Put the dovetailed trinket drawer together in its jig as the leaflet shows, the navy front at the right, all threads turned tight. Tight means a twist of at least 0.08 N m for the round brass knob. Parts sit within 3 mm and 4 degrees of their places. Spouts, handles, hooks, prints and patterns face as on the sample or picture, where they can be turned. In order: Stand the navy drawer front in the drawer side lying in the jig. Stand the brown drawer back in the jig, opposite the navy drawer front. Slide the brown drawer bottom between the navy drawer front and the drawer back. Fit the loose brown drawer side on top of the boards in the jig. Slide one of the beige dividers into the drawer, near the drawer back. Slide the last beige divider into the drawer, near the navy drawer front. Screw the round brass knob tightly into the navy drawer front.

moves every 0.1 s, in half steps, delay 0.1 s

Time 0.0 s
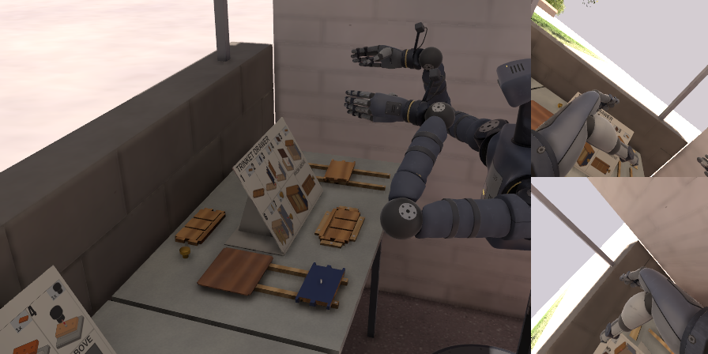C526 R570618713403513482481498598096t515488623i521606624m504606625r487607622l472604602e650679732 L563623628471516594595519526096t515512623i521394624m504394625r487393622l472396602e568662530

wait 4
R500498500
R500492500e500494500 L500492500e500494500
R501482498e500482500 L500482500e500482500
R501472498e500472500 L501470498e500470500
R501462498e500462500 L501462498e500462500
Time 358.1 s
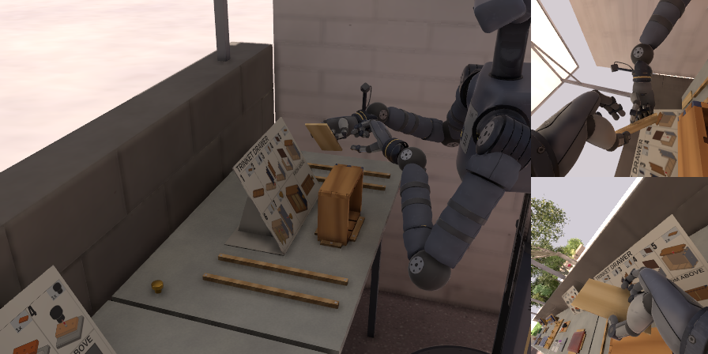C526 R541662655455512411412514546037t515511615i515582615m506544564r490543557l479542551e656684706 L561658637425537554478563426030t516476625i524431626m506431625r490460566l479461559e586692522

L498500499500500500500 B455501459
B466500468
B479499481
hold
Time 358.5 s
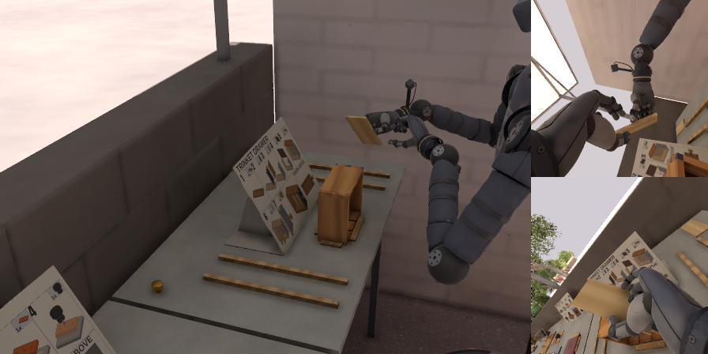C526 R571662664444512418419514557037t515511615i515582615m506544564r490543557l479542551e691684699 L589658643433537564468563429030t516476625i524431626m506431625r490460566l479461559e596691525

R488504499
hold
hold
hold
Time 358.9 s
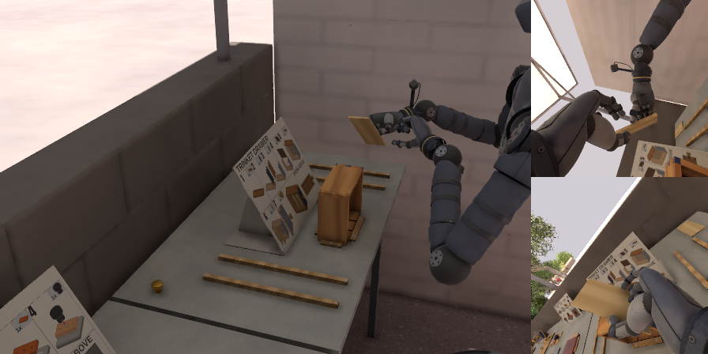C526 R571663664443512418420515558037t515511615i515582615m506544564r490543557l479542551e693684698 L589658643433538565467563430030t516476625i524431626m506431625r490460566l479461559e598691525

L505498496
hold
hold
hold
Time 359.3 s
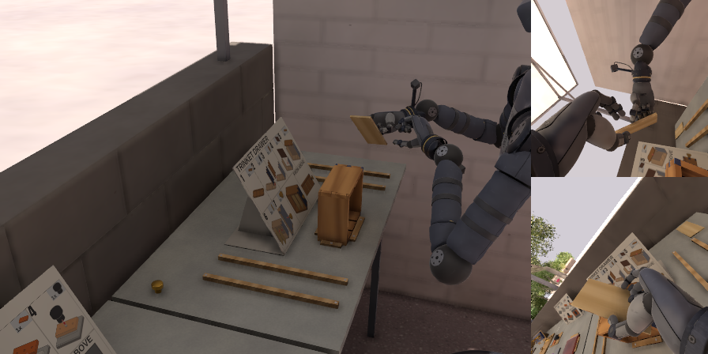C526 R573662664443512419420514558037t515511615i515582615m506544564r490543557l479542551e694684698 L590658643434537565467563430030t516476625i524431626m506431625r490460566l479461559e597691525

hold
R506504485498494499500 L482494507500498503500 B500500500
R509508472497490498500 L462490514499496504500
R505508476497492498500 L465492514499498504500
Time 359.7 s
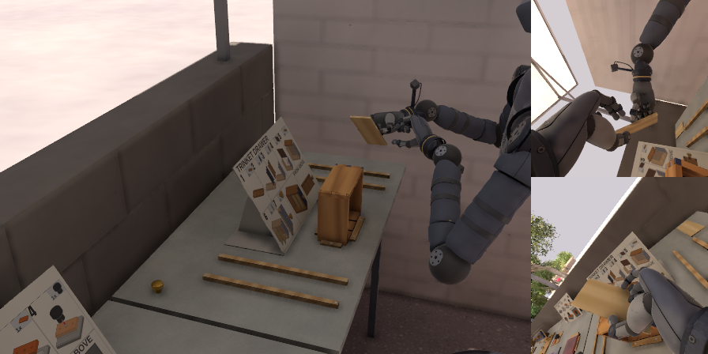C526 R573663663445511418419515557037t515511615i515582615m506544564r490543557l479542551e694684698 L588658644433537565467563430030t516476625i524431626m506431625r490460566l479461559e596691526

R504506485498494499500 L481496508
L493498502
hold
L501500498500498500500
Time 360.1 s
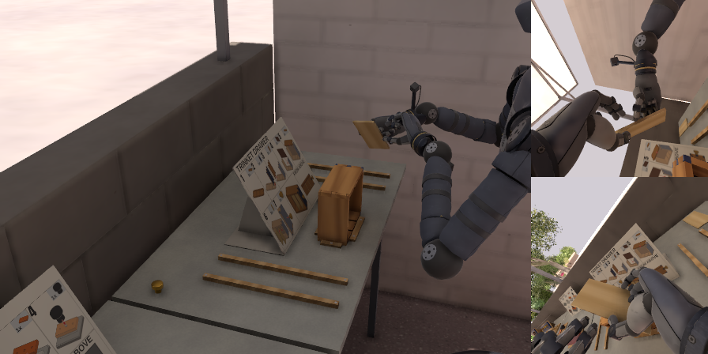C526 R574664659449511415417517553037t515511615i515582615m506544564r490543557l479542551e694684699 L583656646432536564466562429030t516476625i524431626m506431625r490460566l479461559e593689527

hold
hold
L490506510
L481510518
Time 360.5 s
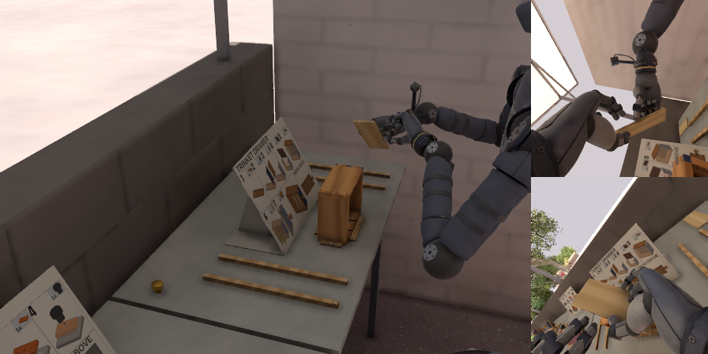C526 R574664659449511415417517553037t515511615i515582615m506544564r490543557l479542551e694683699 L583656646431536563467562429030t516476625i524431626m506431625r490460566l479461559e594689528

L479510522
L481510518
L482508517
L485508514
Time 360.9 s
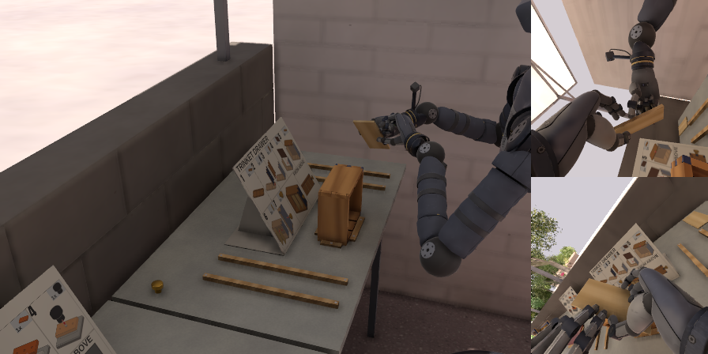C526 R574664659449511415417517553037t515511615i515582615m506544564r490543557l479542551e694683699 L578659650431536563467562429030t516476625i524431626m506431625r490460566l479461559e593689531

L490506507
hold
L500500500
hold
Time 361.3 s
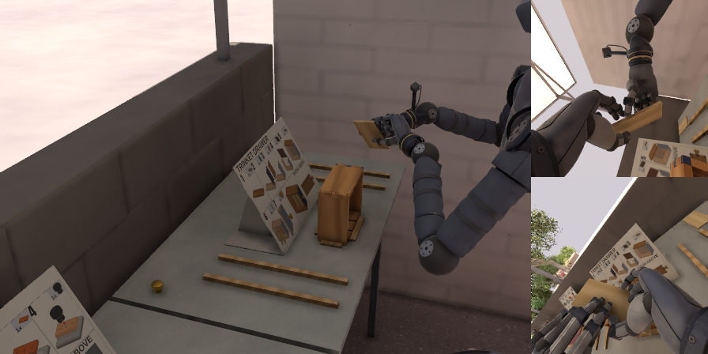C526 R574664659449511415417517553037t515511615i515582615m506544564r490543557l479542551e694683699 L576660652431536563467562429030t516476625i524431626m506431625r490460566l479461559e592689531

Lt499494499i500505499m500504500
Lt499493499i500506499m500505500
Li500505500m500505500
Lt500496500i500504500m500505500
Lt500497500i500503500m500505500
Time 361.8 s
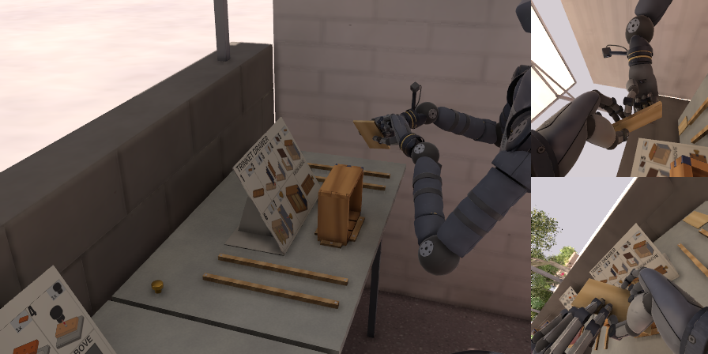C526 R574664659449511415417517553037t515511615i515582615m506544564r490543557l479542551e694684699 L576660652431536563467562429018t515469624i524437625m506436625r490460566l479461559e592689531

Lt500497500i500505500m500505500
Lt500496500m500505500
Li500504500m500505500
Lt500496500i500505500m500505500
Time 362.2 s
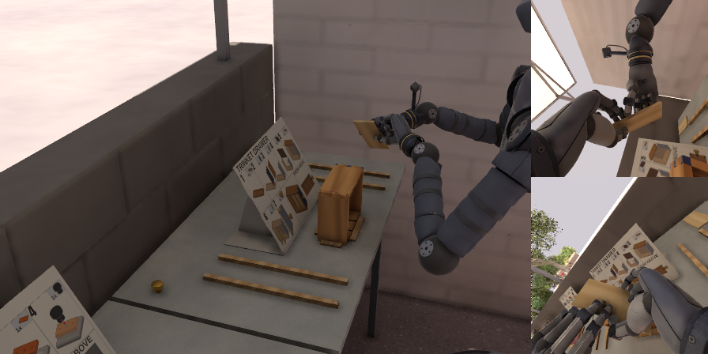C526 R574664659449511415417517553037t515511615i515582615m506544564r490543557l479542551e694684699 L576660652431536563467562429009t515465624i524442625m506442625r490460566l479461559e592689531

Lt500496500i500505500m500505500
Lt500499500i500501500m500501500
Lt501492497i499502498m500503498r500500499
Lt502485494i498505497m499506496r500500497l500500498
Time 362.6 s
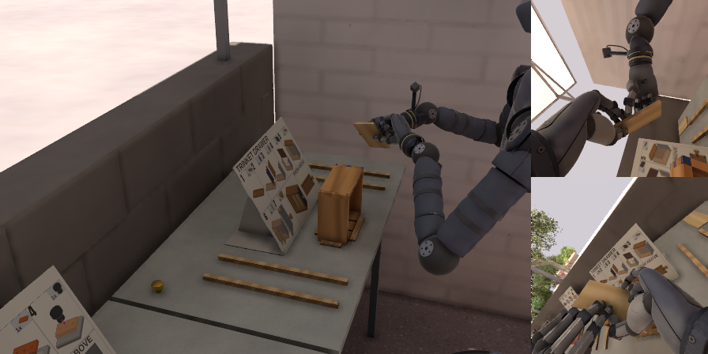C526 R574664659448511415417517553037t515511615i515582615m506544564r490543557l479542551e694684699 L577660652431536563467562429006t515465625i524444626m506445626r490460566l479461559e592689531

Lt502481492i498508496m499508495
Lt502483494r500500497l501500497
Li499508497m500509496r500500497
Ll501499498
Lr500500497l500500498
hold
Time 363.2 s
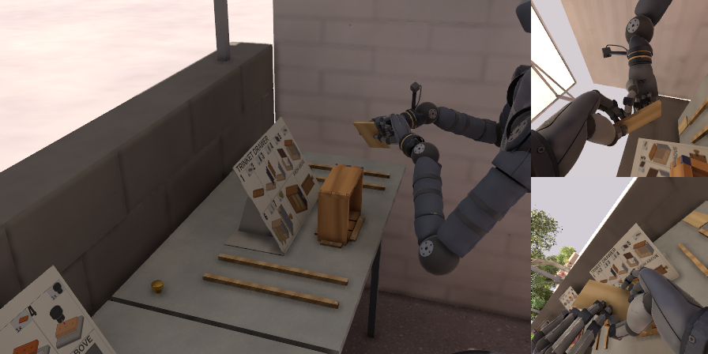C526 R574664659449511415417517553037t515511615i515582615m506544564r490543557l479542551e694683699 L576660652431536563467562429003t515463624i524444625m507445625r490460561l479460555e592689531

Rt500512498i502489498m500500499 Lr500499497l500500498
Rt500504500i501496500
Rt500499501i500501501m500500501
Rt500497504i499502504m500500501 Lr500499498l500499498
Rt500496506i499504506
Rt500496507i500505507
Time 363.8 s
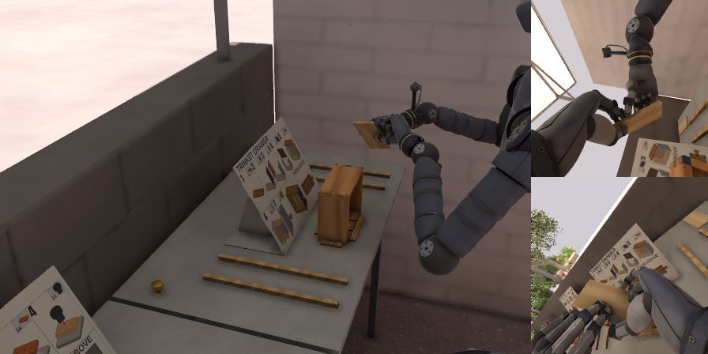C526 R574664659449511415417517553039t515510616i515583617m506544564r490543557l479542551e694683699 L576660652431536563467562429003t515463624i524444625m507445625r490459558l479460553e592689531

Rt500492506i500508506m500499504r500499502l500499501 Lr499499499l500499499
Rt500492504i501507504m500500506r500498506l501498505
Rt501495502m500500506r500498506l500499504
Rm500500506r500499503l500499503
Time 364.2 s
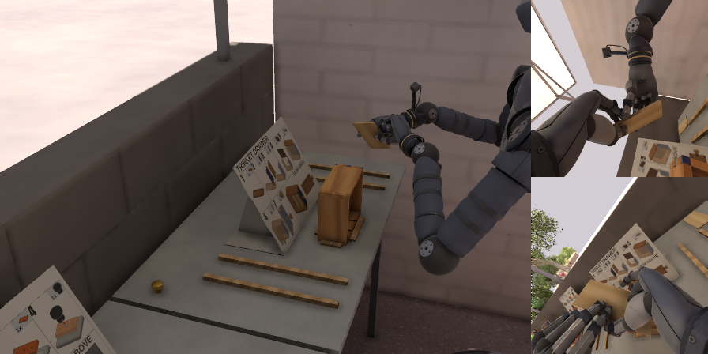C526 R574664659449511415417517553052t515501624i514593625m506544567r490541559l479541553e694683699 L576660652431536563467562429003t515463624i524444625m507445625r490458556l478459551e592689531

Rt500500499r500500502l500500502
Rm500500503r500500502
Rl500500502
Rm500500501r500500502l500500502
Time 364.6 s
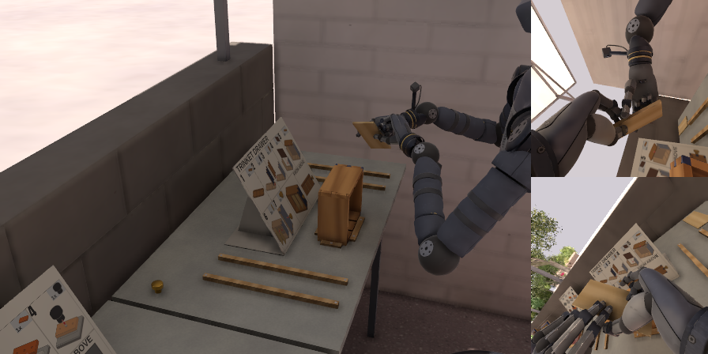C526 R574664659449511415417517553054t515500624i515594625m506544573r490541563l479540557e694683699 L576660652431536563467562429003t515463624i524444625m507445625r490458556l478459551e592689531

Rr500500502
hold
Rl500500501
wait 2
R515496524l501499501 L514532475488494506500
R530498543500498497500 L527564448476486512500
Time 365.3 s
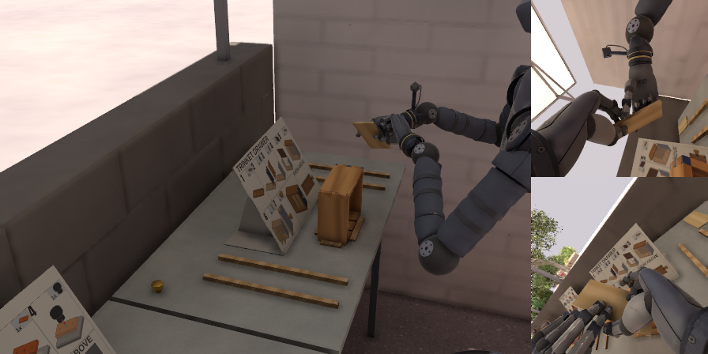C526 R575664661449511415417517553055t513499624i515594625m506544574r490540566l478540559e696682700 L577663650429537561467559426003t516462624i524444625m507445625r490458556l478459551e593689529

R536516519497496488500t502501501 L532574437473482512500
R533542480492492477500 L531574438473484512500
R524558451489488472500 L518576439470488513500e526502449
R520566437487486468500 L503578440469492512500e511490446
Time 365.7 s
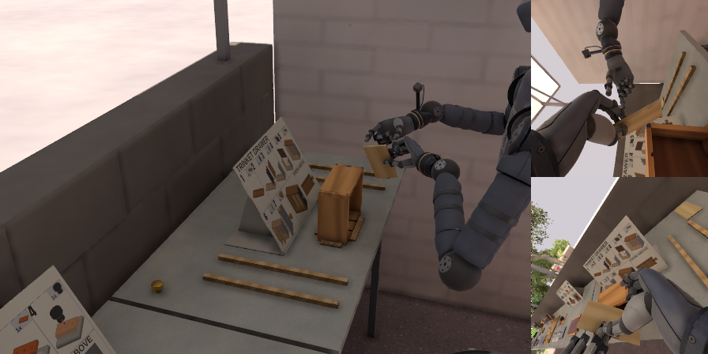C526 R582670661454513412417529548054t515500625i515594625m506544574r490540566l479539560e701677703 L583678637420540545471541414003t516462624i524444625m507445625r490458556l478459551e602693521

R519566434488486466500 L489580442467498510500e500478443
R522566434488486466500 L482580444467502510500e489466442
R524566435490486467500 L471578446467506510500e478458443
R521568436490486467500 L467572450468510509500
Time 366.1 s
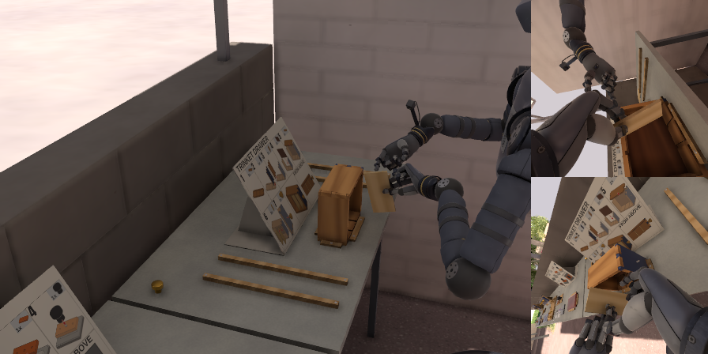C526 R587685646467514407423554535054t515500625i515594625m506544574r490540566l479539560e700680701 L580696624416542535469516406003t516462624i524444625m507445625r490458556l478459551e602688508

R519568434487488468500 L474550465478508506500
R521568436487488468500 L484526481488504503500
R524566435490486467500 L495510494
R524566435490486467500 L498502499
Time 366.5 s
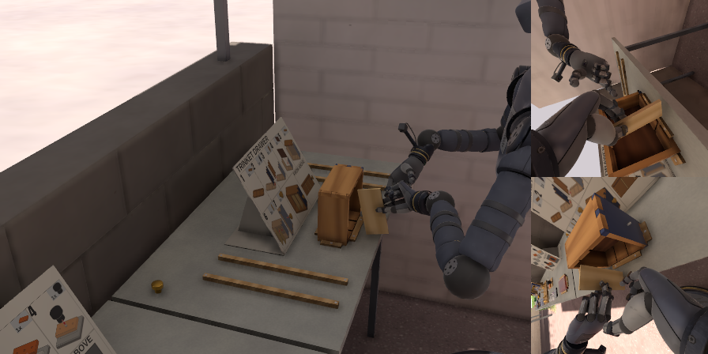C526 R592700631480511403437574522054t515500625i515594625m506544574r490540566l479539560e696685696 L575705617416543532464501407003t516462624i524444625m507445625r490458556l478459551e598681500

R522568434490486467500 L500500500t501484494i499507498m498509495r500499500
R520564437488486469500
R514544455492490477500
R508524476497496488500
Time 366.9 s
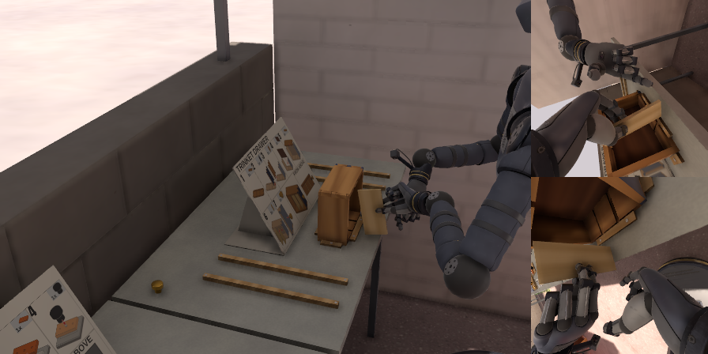C526 R597714617492506400455589508054t515500625i515594625m506544574r490540566l479539560e690691690 L575705617416544532464501407003t515463624i524444625m506445625r490457556l478459551e598681500

R504510491
hold
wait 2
Ll501501502
hold
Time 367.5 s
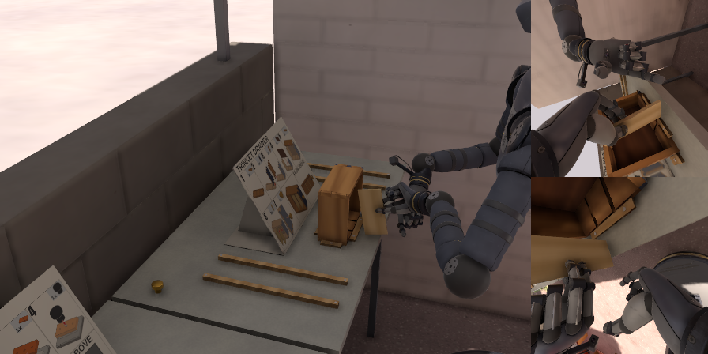C526 R598716615493505400457590508054t515500625i515594625m506544574r490540566l479539560e689693688 L575705617416544532464501407003t515463624i524444625m505445625r490457556l478459551e598681500

hold
Ll501501501
hold
Ll501501501
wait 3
L496498502497502500500
L492498504494504501500
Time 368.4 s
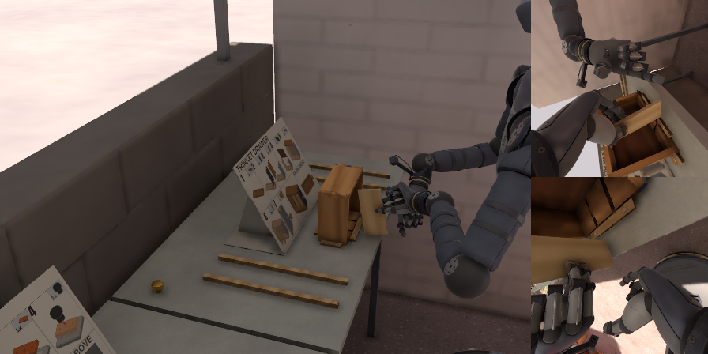C526 R598716615493505400457590508054t515500625i515594625m506544574r490540566l479539560e689693688 L575705617416544532464501407003t515463624i524444625m505445625r490457556l479461553e598681500

L492498504493504502500
L492498504493504502500
hold
hold
